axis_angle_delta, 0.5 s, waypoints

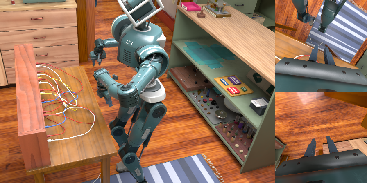R 176 -468 850, 3 -32 -95, 100 7 1, 36. L 256 155 965, -23 -6 -97, -23 97 0, 21. Base. Camera 618 1392 1979, -32 -75 -58, -94 35 7

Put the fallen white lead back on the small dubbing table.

right position: -7.6 2.6 -15.5; rotation: 0.14 -0.03 -0.99 33.9
left position: 0.0 0.0 0.0
base: 0.0 0.0 0.0
